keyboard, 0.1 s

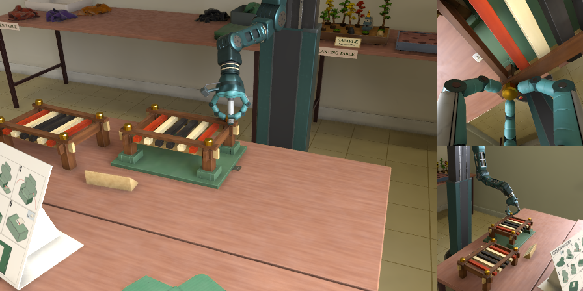R 33 602 1295, 0 100 1, -2 -1 100, 32, tips 0 -25 136, 20 12 136, -21 12 136. Base. Camera 1466, 0 47 88, 100 0 0

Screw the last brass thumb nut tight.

> q11 z4
